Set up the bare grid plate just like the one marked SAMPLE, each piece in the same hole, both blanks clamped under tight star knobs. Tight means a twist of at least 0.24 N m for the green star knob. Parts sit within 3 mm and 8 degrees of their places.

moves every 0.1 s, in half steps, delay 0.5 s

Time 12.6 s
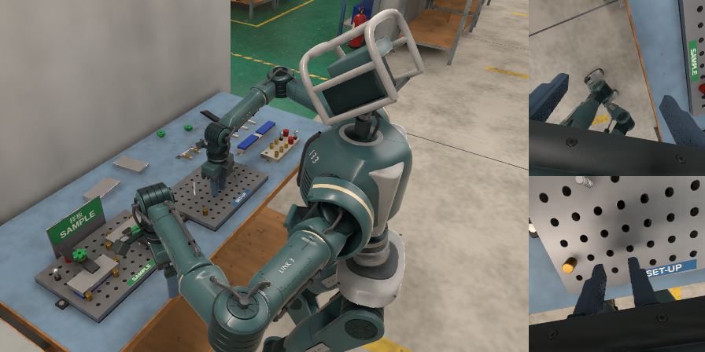C537 R472720517500600500552500586028e517647570 L450692403500600500454500589110e492644343

R557502584
R558502586501500497500
R557504584e589504517
R555506584
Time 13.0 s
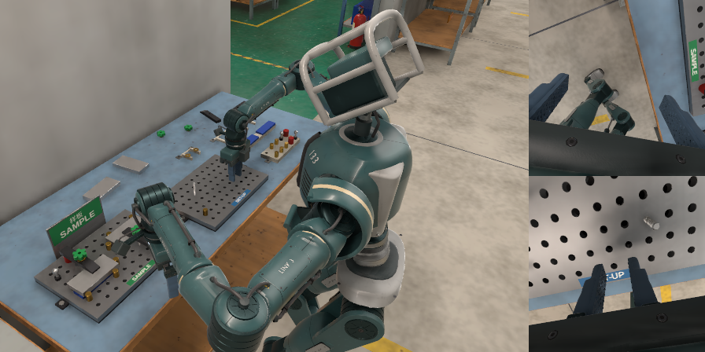C537 R484719536500600500552500586028e535645583 L450692403500600500454500589110e492644343

R556508586
R558512586
R557514584
R555518582
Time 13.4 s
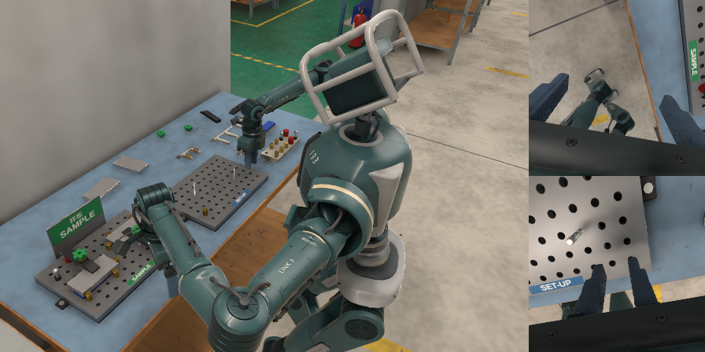C537 R497719554501600500552499586028e557647591 L450692403500600500454500589110e492644343

R550526574
R540536560
R523540534
R508534512
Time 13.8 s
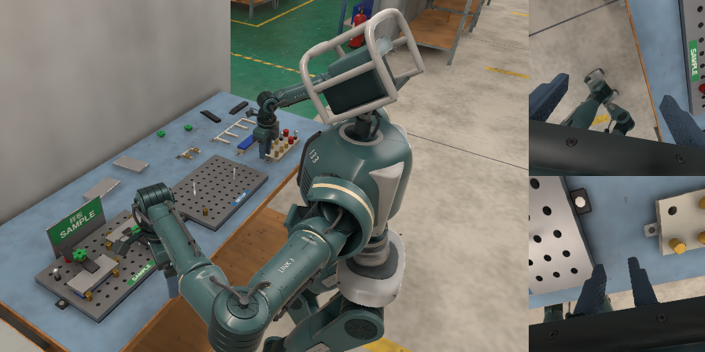C537 R510722573501600500551500586028e577650593 L450692403500600500454500589110e492643343

R500520500
hold
hold
hold
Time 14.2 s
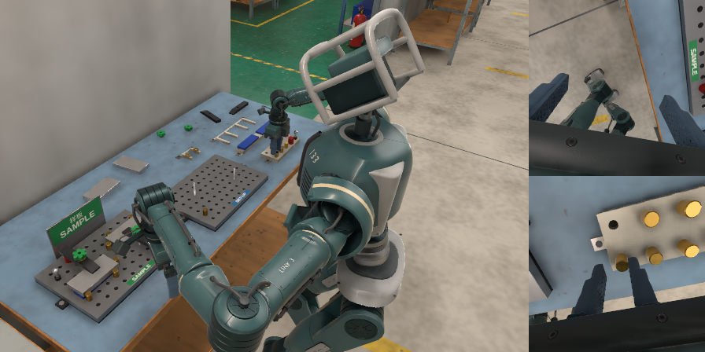C537 R519728588501600500552500586028e591653591 L450692403500600500454500589110e492643343

R500500500500500500472
hold
hold
hold
R500494500
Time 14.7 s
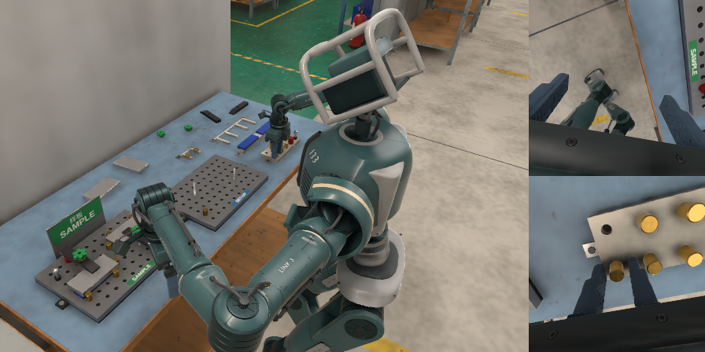C537 R520732588501600500552499586028e590653591 L450692403500600500454500589110e492643343

R500486500
R500476500
R500470500
R490466484
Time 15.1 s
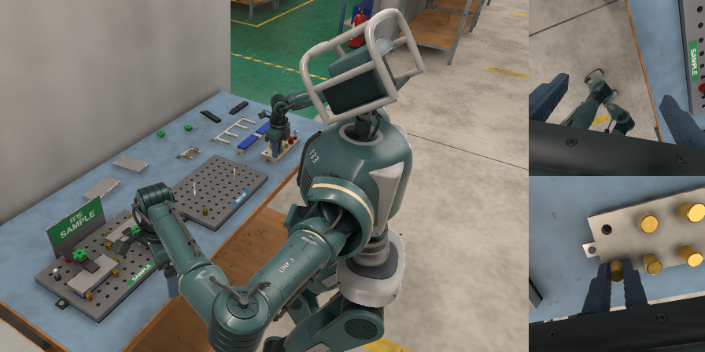C537 R520732588501600500552499586015e590653591 L450692403500600500454500589110e492643343

R471464459
R455468438
R448478425
R443486418e420480509 Le500502500
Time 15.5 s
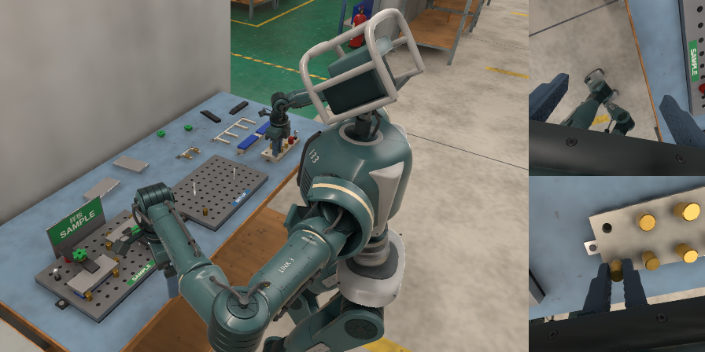C537 R520729588501600500552499586015e591653590 L450692403500600500454500589110e492643343

R443490416e415474505
R441490417 Le502496499
R443494416
R443496416
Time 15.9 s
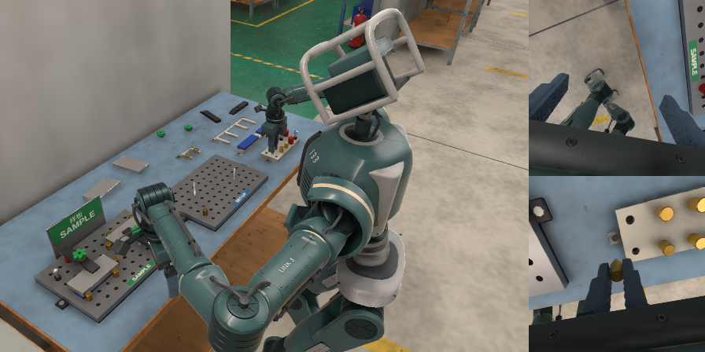C537 R514721580501600501552499586015e586652592 L450692403500600500454500589110e492643343

R441498417 L500500500
R440500415
R443502416
R443504416
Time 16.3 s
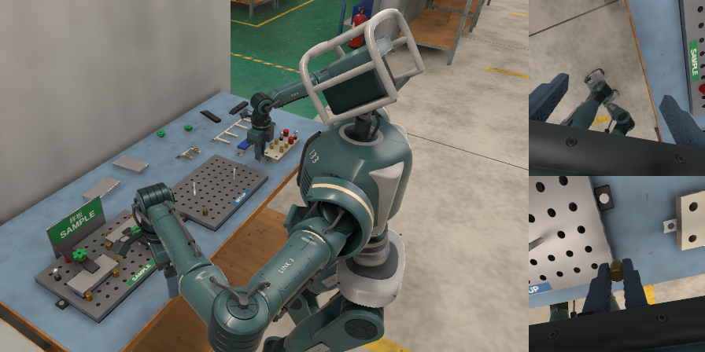C537 R502719562502600501552499586015e567647593 L450692403500600500454500589110e492643343

R443508416e413496452
R447516421
R452526432499498503500
R466528453
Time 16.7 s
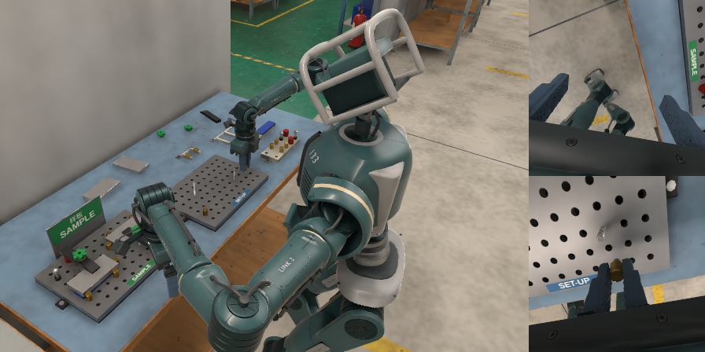C537 R489719544502600501552498586015e545645588 L450692403500600500454500589110e492643343

R484520480
R497510497
R501504502500500500500
hold
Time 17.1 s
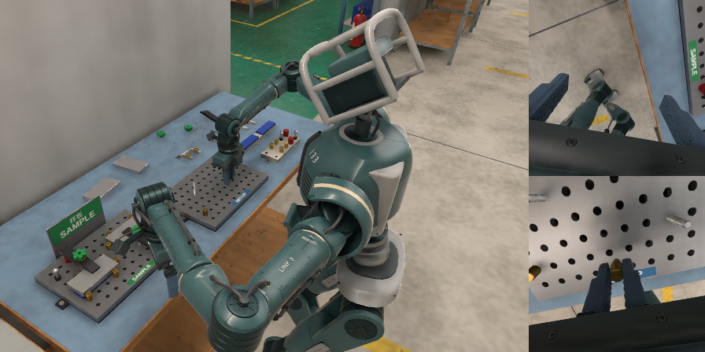C537 R477721526502600501552498586015e526645577 L450691403500600500454500589110e492643343

hold
R502500499
hold
R502502499
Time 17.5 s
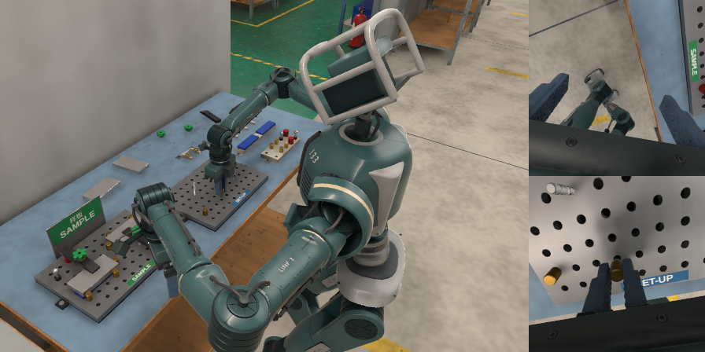C537 R472725519501600500551499586015e520648573 L450692403500600500454500589110e492643343

R502506499
R502508499
R500510500
R498510501
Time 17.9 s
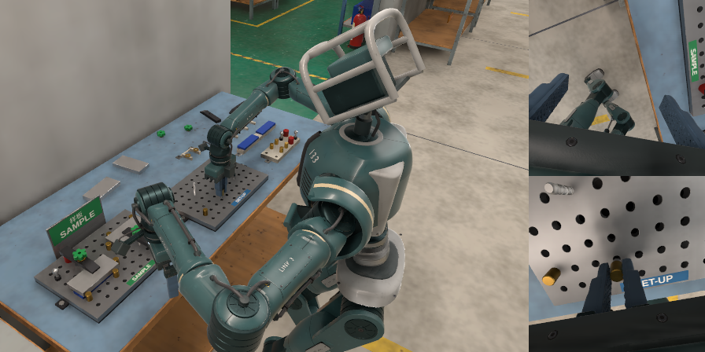C537 R472725519501600500551499586015e520648573 L450692403500600500454500589110e492643343

R500508500
R499508498
R499510498
R500510500
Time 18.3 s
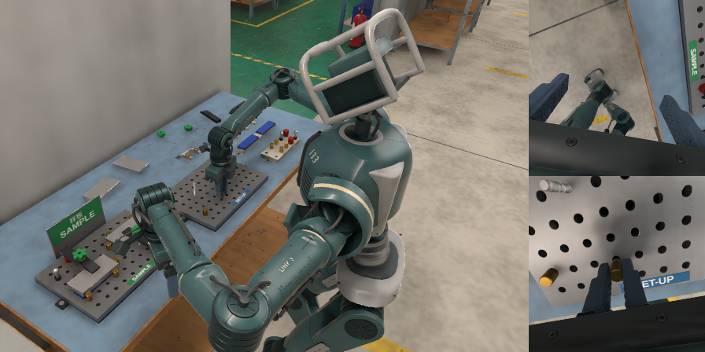C537 R473727519501600500551499586015e520649573 L450692403500600500454500589110e492643343

R500508500
R500508500
R500508500
hold
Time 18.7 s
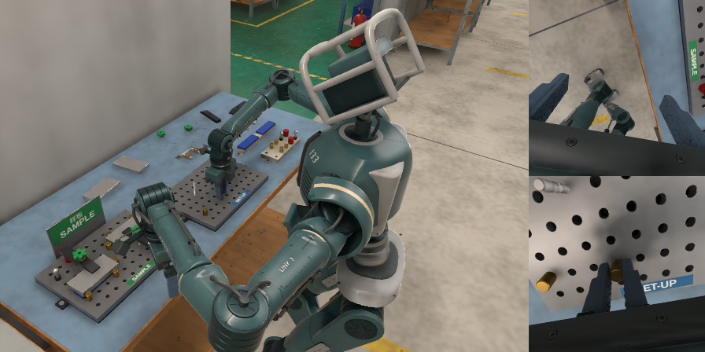C537 R472729519501600500551499586015e519650572 L450692403500600500454500589110e492643343

hold
R500502500500500500513
R500498500
R500492500
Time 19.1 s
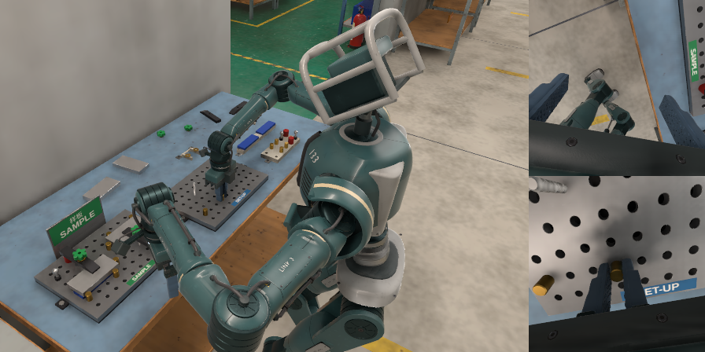C537 R472731519501600500551499586015e519651572 L450692403500600500454500589110e492643343

R501478504
R510456518
R520438538
R531442563
R541460581e578476551
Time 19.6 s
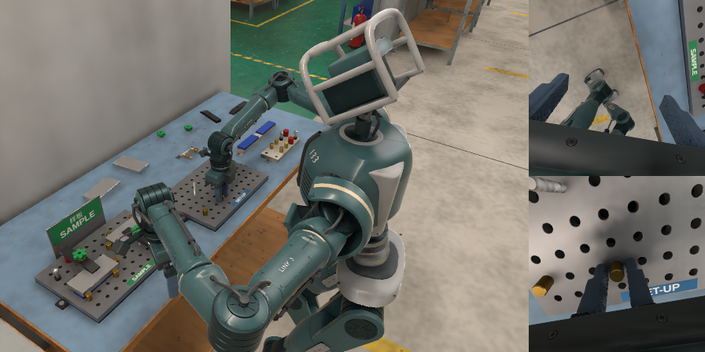C537 R472731519501600500551499586027e519651572 L450692403500600500454500589110e492643343

R547476590e585484548
R548486593
R548492593
R549498595
